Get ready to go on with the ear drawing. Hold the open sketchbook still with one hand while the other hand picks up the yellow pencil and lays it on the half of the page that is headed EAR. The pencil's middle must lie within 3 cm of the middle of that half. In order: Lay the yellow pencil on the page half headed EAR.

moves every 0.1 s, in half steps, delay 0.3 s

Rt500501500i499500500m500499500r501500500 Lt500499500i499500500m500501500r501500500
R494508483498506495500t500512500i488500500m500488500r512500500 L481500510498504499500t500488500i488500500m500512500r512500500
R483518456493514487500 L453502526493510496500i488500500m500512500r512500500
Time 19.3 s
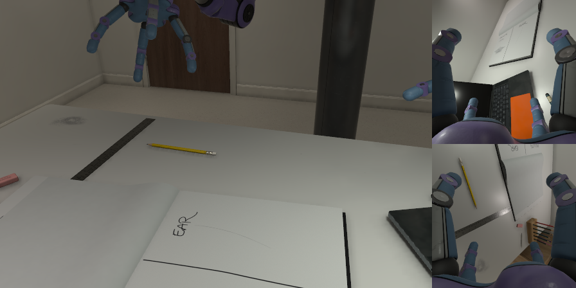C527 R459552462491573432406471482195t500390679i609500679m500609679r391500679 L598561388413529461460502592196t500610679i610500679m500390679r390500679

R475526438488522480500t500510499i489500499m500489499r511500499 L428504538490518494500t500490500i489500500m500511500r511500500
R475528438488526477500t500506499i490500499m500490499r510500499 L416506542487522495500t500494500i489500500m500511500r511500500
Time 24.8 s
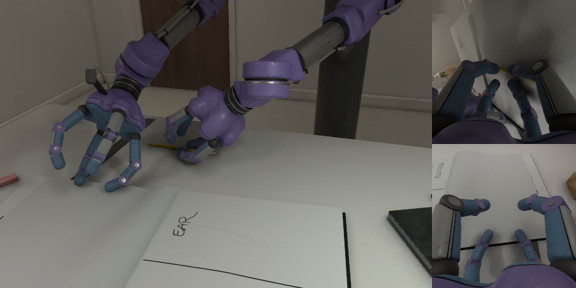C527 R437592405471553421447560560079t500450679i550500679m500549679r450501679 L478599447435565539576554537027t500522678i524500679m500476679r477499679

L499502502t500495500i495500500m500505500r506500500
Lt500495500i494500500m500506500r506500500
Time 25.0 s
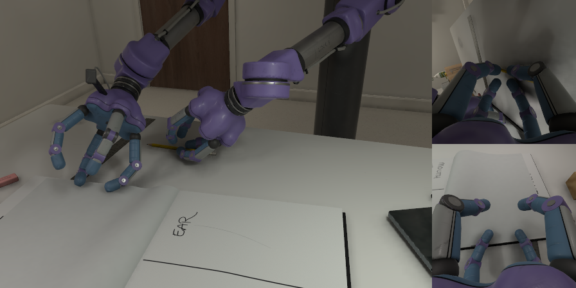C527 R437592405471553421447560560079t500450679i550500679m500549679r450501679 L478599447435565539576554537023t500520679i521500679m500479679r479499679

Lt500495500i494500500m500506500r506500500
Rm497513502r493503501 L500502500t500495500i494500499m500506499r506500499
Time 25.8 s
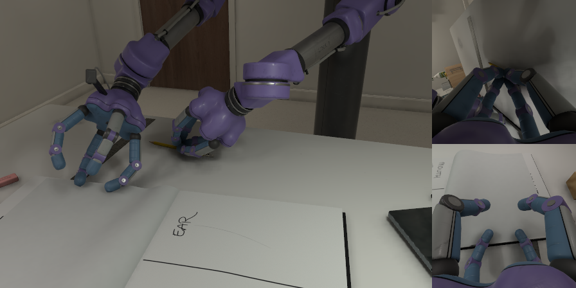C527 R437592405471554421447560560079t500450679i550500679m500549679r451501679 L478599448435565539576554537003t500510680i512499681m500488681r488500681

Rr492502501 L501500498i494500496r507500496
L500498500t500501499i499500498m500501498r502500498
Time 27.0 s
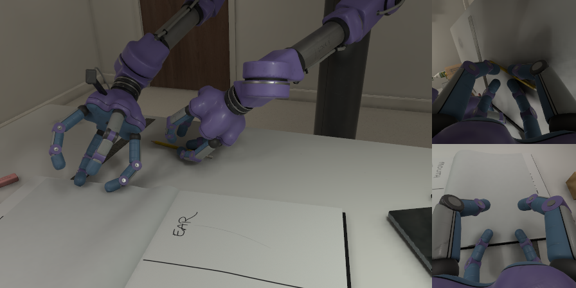C527 R437592405471554421447560560079t500450679i550500679m500549679r450500679 L478599448435565539576554537029t500524678i524500679m500476679r477500679

L500506500t500497501i495500500m500506500r504501501
L498508499t500496501i494500500m500506500r505501500
Rm497515503 Lt500496501i495500500m500506500r505501500
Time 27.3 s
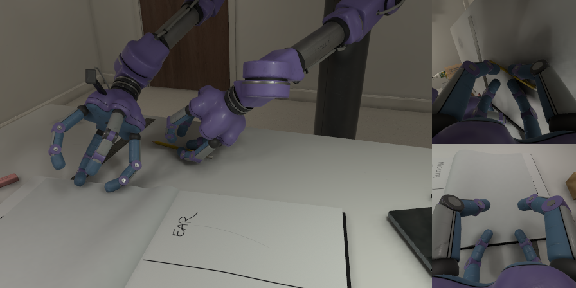C527 R436592405471554421447560560079t500450679i550500679m499549679r450500679 L478599448435565539576554537028t500523678i524500679m500476679r476499678

L500506500t500496501i494500500m500506500r505501500
Rm498515502 Lt500496500i494500499m500506499r505501500
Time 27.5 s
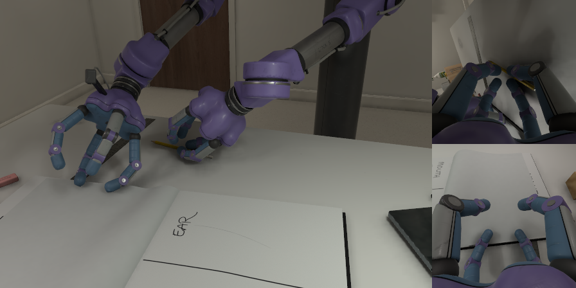C527 R436592405471554421447560560079t500450679i550500679m499549679r450500679 L478599448435565539576554537021t500520678i520500679m500480679r480499679

Lt500495500i494500499m500506499r505500500
Lt500495500i494500500m500506500r505500500
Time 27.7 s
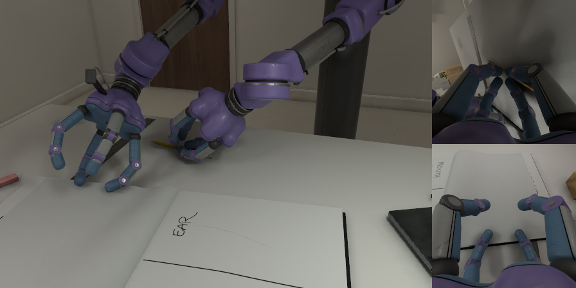C527 R436592405471554421447560560079t500450679i550500679m499549679r450500679 L478599448435565539576554537014t500516679i517500679m500483679r483499679

Rm498516502 Lt500495500i494500500m500506500r506501500
Lt500494500i493500499r507501499
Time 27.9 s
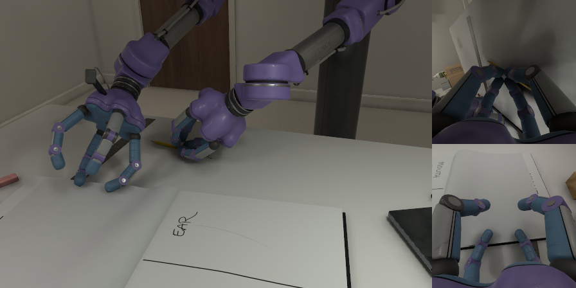C527 R436592405471554421447560560079t500450679i550500679m500549679r450500679 L479600448435565539576554537007t500513679i513500679m500487679r486500679

Rr493502501 Lt500494497i492500495m500509495r508501496
Lt500493497i490500495m500511495r510501495
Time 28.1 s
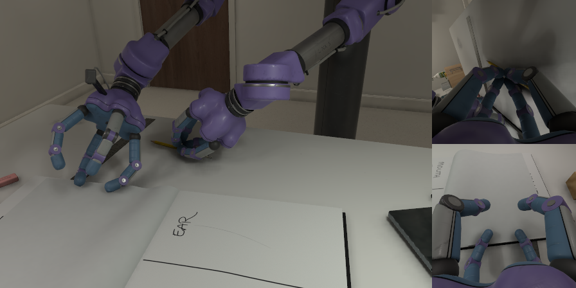C527 R437592405471554421447560560079t500450679i550500679m500549679r450500679 L479600448435565539576554537005t500512680i512500680m500488680r487499680

Lm500510495
Rm498515503 Lt500494497i489501495m500510495r509501496
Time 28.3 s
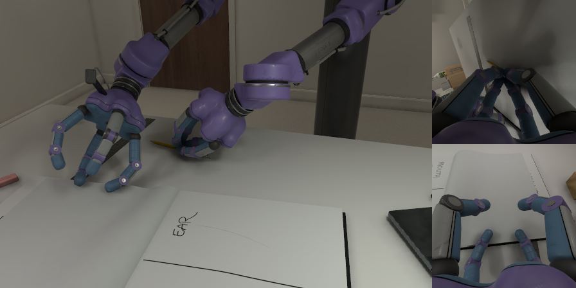C527 R437592405471554421447560560080t500450679i550500679m500550679r450500679 L478600448435565539576554537003t500511681i512499682m500488682r488499682

Lm500512496
Rr494501500 L507506495i489501495
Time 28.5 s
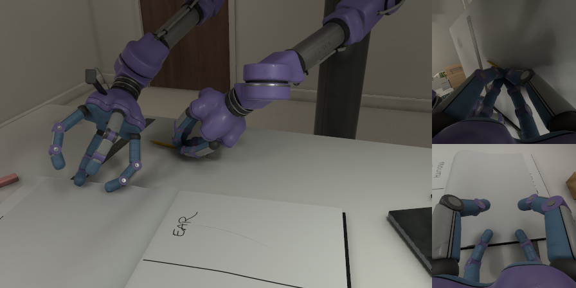C527 R437592405471554421447560560080t500450679i550500679m500550679r450500679 L478600448435565539576554537001t500509680i512499681m500489682r489499681

L519506488i490501495m500509494
Rm497515503 L538506473i489501495m500512495
L554506462
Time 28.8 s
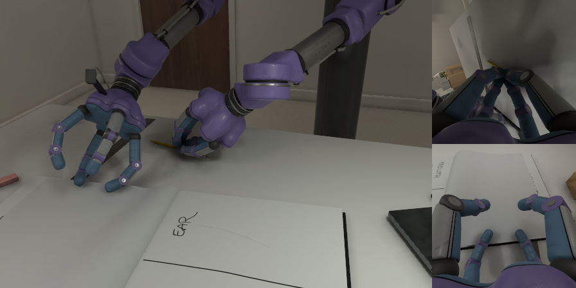C527 R437592405471554421447560560080t500450679i550500679m500550679r450500679 L478599448435565539576554537001t500509680i511499681m500489682r489499681

L571506451
Rr493502502 L583506443
